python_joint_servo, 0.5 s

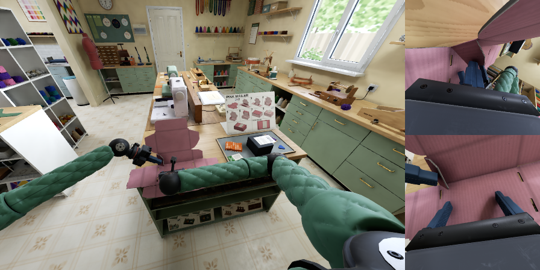R joints 56 29 -87 125 5 -98 89, 646 20 18, 78 -3 -62, -4 -100 0, 100. L joints 54 49 -66 109 102 -55 41, 702 88 56, -3 -77 -64, -3 -64 77, 0. Torso joints 686. Base. Head -14 36. Camera 144 -19 621, 78 -20 -59, -24 -97 0
right.servo_j([0.974, 0.512, -1.517, 2.186, 0.094, -1.707, 1.559])
right.gripper.move(0.100)
left.servo_j([0.935, 0.863, -1.149, 1.908, 1.775, -0.960, 0.723])
left.gripper.move(0.000)
torso.move(0.686)
base.move(0.000, 0.000, 0.000)
head.move(-0.245, 0.630)

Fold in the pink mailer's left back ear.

right.servo_j([0.971, 0.515, -1.491, 2.196, 0.157, -1.716, 1.547])
left.servo_j([0.992, 0.888, -1.201, 2.006, 1.639, -1.022, 0.885])
left.gripper.move(0.015)
torso.move(0.685)
head.move(-0.246, 0.627)
